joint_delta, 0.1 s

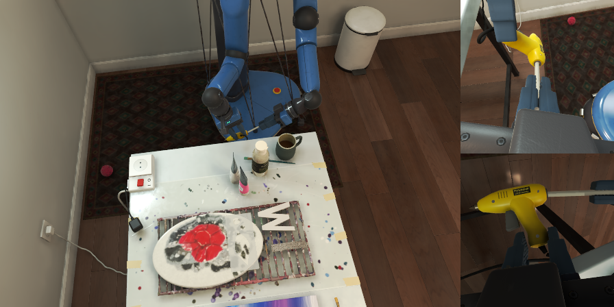R joints 68 -8 120 27 -110 161, 276 -449 708, 39 17 -91, 55 74 37, 28. L joints -50 43 29 59 -75 -123, 320 -351 695, -57 -61 -55, -55 78 -30, 6. Torso joints 523. Camera 772 -1049 1886, -34 37 -86, 78 62 -5

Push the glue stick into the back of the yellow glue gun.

R501498493544490522472 L476522449503525486494
